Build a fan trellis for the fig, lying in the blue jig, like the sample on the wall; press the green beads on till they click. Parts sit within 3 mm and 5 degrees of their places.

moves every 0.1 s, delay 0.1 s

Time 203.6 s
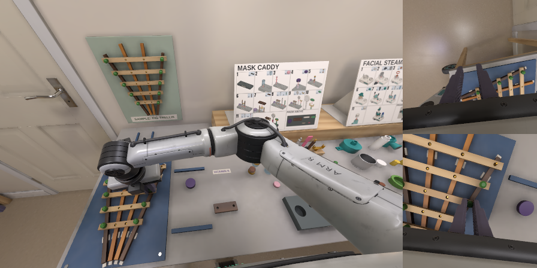C545 R453626304496599515597500524014e530555303 L379589271500600500496500600030e366539199 E493545

R500503500500500500516
hold
hold
hold
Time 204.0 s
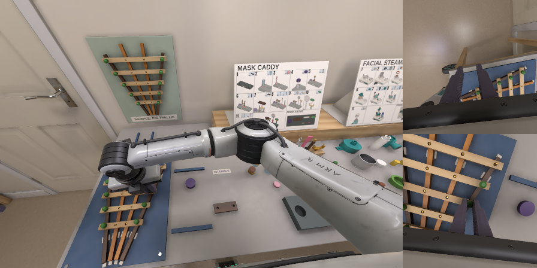C545 R452627304496599515597500524015e530555303 L379589271500600500496500600030e366539199 E493545

hold
hold
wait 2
R501489498
R504478497
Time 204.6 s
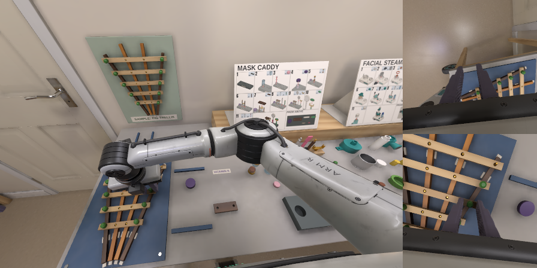C545 R453625303496599515597500524030e530555303 L379589271500600500496500600030e366539199 E493545

R519473498499501500500
R537474499499503500500
R553482502499508502500e551493516
R562491504499513503500e562497513
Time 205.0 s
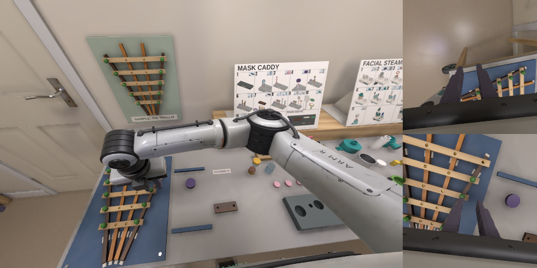C545 R467615303495599515598502518030e544551309 L379589271500600500496500600030e366539199 E493545

R566497504498518503500
R566500504497520503500
R566501505496521503500
R566501505496521503500
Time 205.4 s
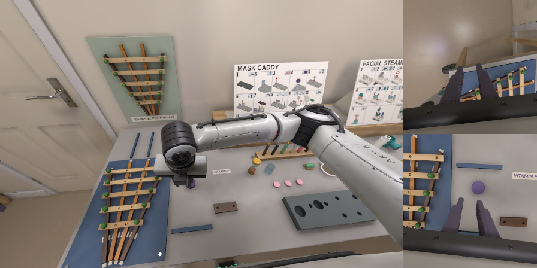C545 R495614305493599514599508490030e574552309 L379589271500600500496500600030e366539199 E493545

R566501504497521502500
R566501505497521502500
R566501505497521503500
R567501506497521503500
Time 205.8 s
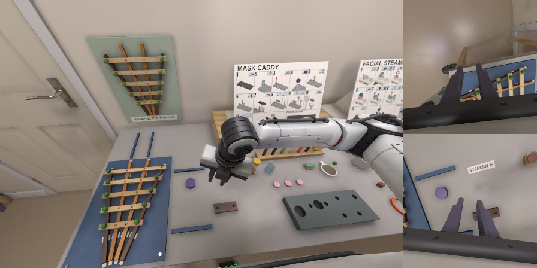C545 R520614307492599512592512463030e605552296 L379589271500600500496500600030e366539199 E493545

R566501507496521502500
R565500508496521502500
R564500509497521503500
R564500510497521503500
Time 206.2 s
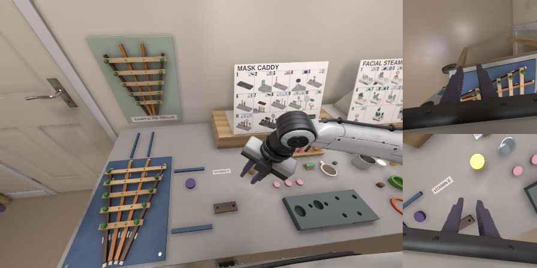C545 R549614311491599510575513435030e627546272 L379589271500600500496500600030e366539199 E493545

R565501511497520502500
R564500513497520502500
R564500514497521502500
R564500515497521502500
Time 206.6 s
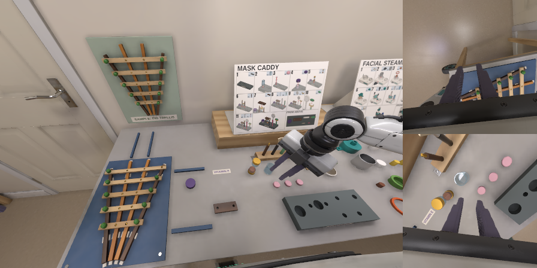C545 R577614316489599508550513415030e636539253 L379589271500600500496500600030e366539199 E493545

R563500515496520502500
R563500515496520502500
R563500516497521502500
R564500516497521502500
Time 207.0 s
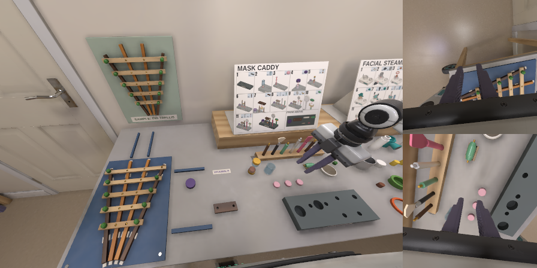C545 R608614324487599506517508402030e637536247 L379589271500600500496500600030e366539199 E493545

R564500516496521501500
R563501516496520501500
R561503516497519501500
R560504515497517501500
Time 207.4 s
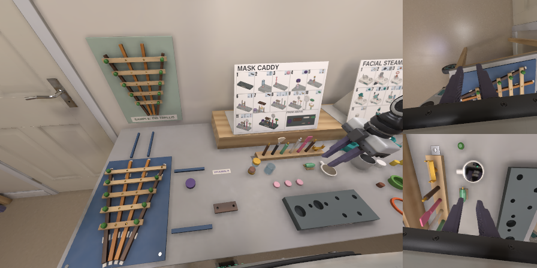C545 R633614330485599505490503401030e636539253 L379589271500600500496500600030e366539199 E493545

R551508514498512500500e491509530
R542512513499507499500e488508531
R535515511499504499500e484509532
R519520507
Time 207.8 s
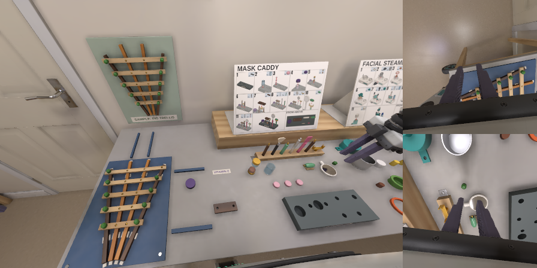C545 R654618335483599504473500404030e630544268 L379589271500600500496500600030e366539199 E493545

R505521505500500498500
R500514502
hold
hold
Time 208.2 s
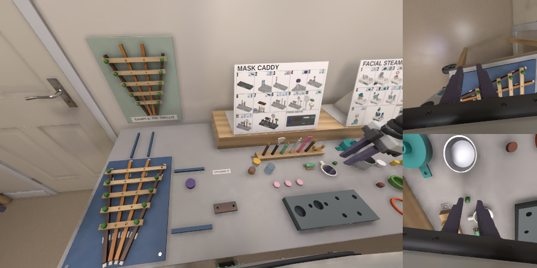C545 R657625337484599504473500404030e628546271 L379589271500600500496500600030e366539199 E493545

R500502501
R497508503
R494515506
R495520505
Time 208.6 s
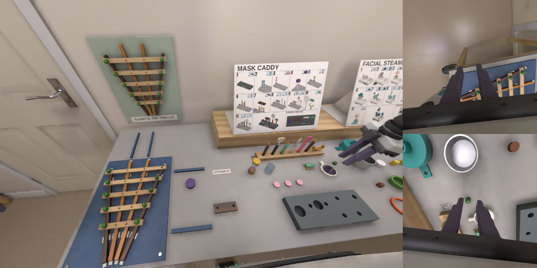C545 R656627337485599504473500404030e627548272 L379589271500600500496500600030e366539199 E493545

R496520503
R498512501
R499504500
hold
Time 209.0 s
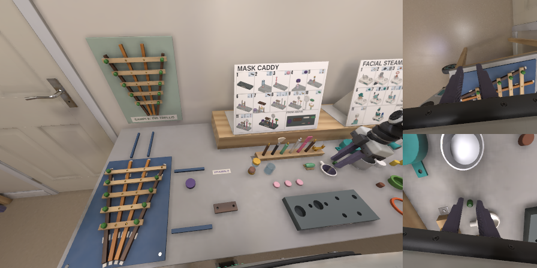C545 R654634339485599504473500404030e626550274 L379589271500600500496500600030e366539199 E493545

R501500500500500500470
hold
hold
hold
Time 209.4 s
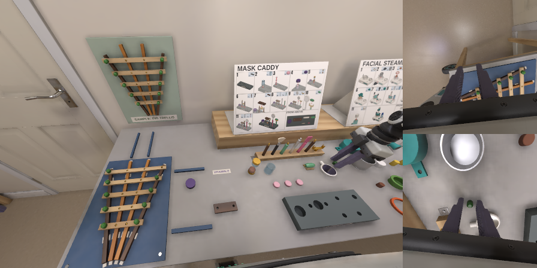C545 R655634339485599504473500404014e626550274 L379589271500600500496500600030e366539199 E493545

hold
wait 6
R500500499
hold
hold
